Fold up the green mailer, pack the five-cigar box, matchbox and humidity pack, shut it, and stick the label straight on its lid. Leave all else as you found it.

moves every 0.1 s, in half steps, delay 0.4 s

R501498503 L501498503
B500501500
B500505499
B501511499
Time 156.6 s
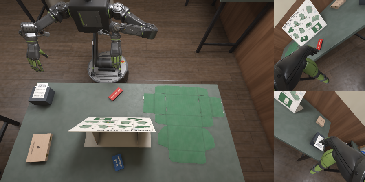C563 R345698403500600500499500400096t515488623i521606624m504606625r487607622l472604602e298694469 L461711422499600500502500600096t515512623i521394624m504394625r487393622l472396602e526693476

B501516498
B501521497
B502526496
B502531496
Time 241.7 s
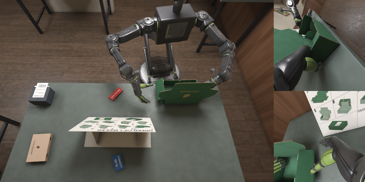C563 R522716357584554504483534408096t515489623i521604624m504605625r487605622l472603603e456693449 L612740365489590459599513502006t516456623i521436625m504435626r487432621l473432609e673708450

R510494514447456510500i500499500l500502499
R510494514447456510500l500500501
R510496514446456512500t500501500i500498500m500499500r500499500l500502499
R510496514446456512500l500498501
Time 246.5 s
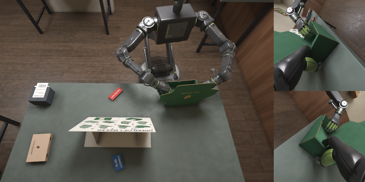C563 R551738365515594471599489512024t515531623i521570625m504570624r488569622l472571609e474705432 L612740365490590459599513503006t516456622i521435625m504436625r487432621l473433609e673708450

R493500500501500498500t502514496i499487497m500494499l500498500 Lt501495498
R494500501t502515495m500494498 Lt501494497i500503499m500503499
R493500500499500497500t503516495i499486497m500493498 Lt502493497
Rt503517494i500485496r500496499l500499500 Lm500504499
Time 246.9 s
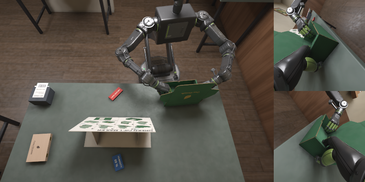C563 R551738365515594471599488513021t515533623i521569625m504569625r488567622l472568609e474705432 L612740365490590459599513503006t516456623i521434625m504435625r487432621l473433609e673708450

R494500501500500500500
Rt503518493i500484495m500491497 Lt501494498
hold
Rt503520493i499483495r501495498
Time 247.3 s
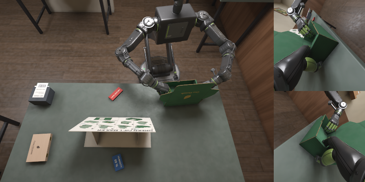C563 R550738365517594471598486513020t515534623i520569625m504568625r487567622l472566609e474706432 L612740365490590459599513503005t516455622i521434625m504435625r487432621l473433609e673708450

Rt503521492i499482495
Rt504522491
Rt504523490i500481494m500490496r500496499
hold
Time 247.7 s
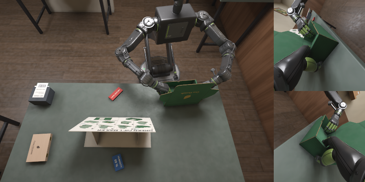C563 R550738365517594471598486513019t515534623i521569625m504568625r487567622l472565609e474706432 L612740365490590459599512503005t516455622i521434625m504435626r487432621l473433609e672708450

Rt504525490i500480494
hold
Rt504526488i499479493m501489496r500495498
hold
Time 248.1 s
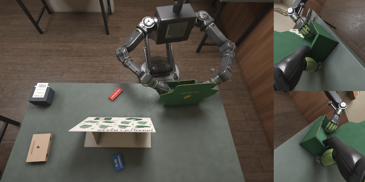C563 R550738365517594471598486513019t515534623i521569625m504568625r488567622l472565609e474706432 L612740365490590459599512503005t516455622i521434625m504435626r487432621l473433609e672708450

Rt505528487i499478492
Rt505530486i499477492m500488496l500498500
R497498501501500496500
R497498501502500487500t505530485m500489496r501496499l500498500
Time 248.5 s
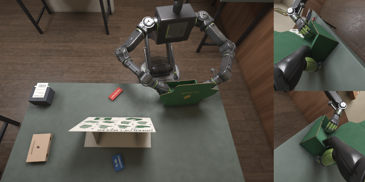C563 R550738365517594471598486513017t515535622i521567625m504567624r487566621l472565609e473706432 L612740365490590459599512503005t516455622i521434625m504435626r487432621l473433609e672708450

Rt505530485i500481493m501490496l500498500 Lt501497499i500501500m500503499
R506496502498500506500t505528485i501482493m501492498l501496499e503488495
R508494503497502519500t506529484m501491497 Lt501496498
R508496503498502525500t505531483i499481492m500490497r500498500 Lt501494498i500502500
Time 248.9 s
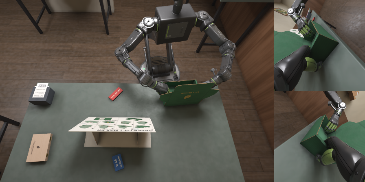C563 R549738365519594472598484513005t515540621i520560623m504561623r487563620l472564609e473706433 L612740365490590459599512503005t516456622i521435625m504435626r487432621l473433609e673708450

R506498502498500521500i497481492r500498500l500498500 Lt502493497i500503499
Lt501496499i500501500
R500498500499500497500t506533482i501480492m501490496r500498500 Lt501494498
R499498502501500484500 Lt501493498i500502500
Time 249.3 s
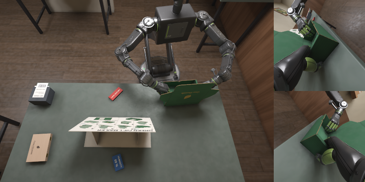C563 R549738365513595471599490513003t516541622i523559624m505560623r488561620l473562609e473705432 L612740365490590459599513503006t516456622i521435625m504436626r487432621l473433609e673708450

R497498501501500481500 Lt502492496
Ri501480491m500489495r500497499l500498500
R502498501499502497500 Lt502492497
hold
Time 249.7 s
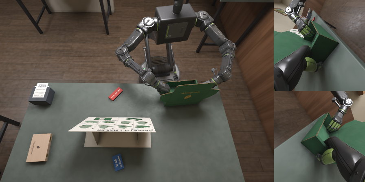C563 R549738365510595470599494513003t515541622i519559624m504559624r488560620l473561609e475703431 L613740365490590459599513503006t516456623i521435625m504436625r487432621l473433609e673708450

hold
R502508504489500498500t507531483i503482492m501490495l501496499
R501518506481500497500t505524489i503486494m500492496r500498499
R500526507482500498500t504517494i503490497m500494498r500499500l501497499
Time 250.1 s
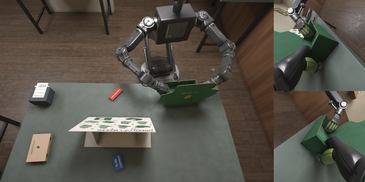C563 R549738365516594471598487513003t514540622i517558624m504559624r488561621l472561609e473705432 L612740365490590459599513503006t516456622i521435625m504436625r487432621l473433609e673708450

R500534507487500501500t504512496i502493498m500495498
R501534506494500501500t503514495i501493498m501497499r500499500l501498499
Rt503512495i500494498
Rt503511497i499495499m500498500l501499500
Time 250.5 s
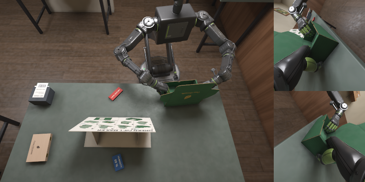C563 R549738365518591462598487515003t514540622i519558624m504559624r488561621l472561609e471706434 L613740365490590459599513503006t516456623i521435625m504436625r487432621l473433609e673708450

R501520503t504509497i499496499l501499500
R501512503506500502500t504508498
R501500503509500501500
R501498503t504508498i500496499
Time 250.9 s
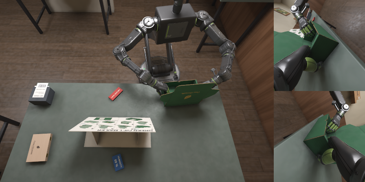C563 R549740365519589457598487515004t513539622i521558624m504559624r487561621l471562609e469708436 L613740365490590459599513503006t516456623i521435625m504436625r487432621l473433609e672708450

R501500503m500498499r500500501
R501500503502500501500t503508497l500499500
Rr500499500
Ri500497498r500498499
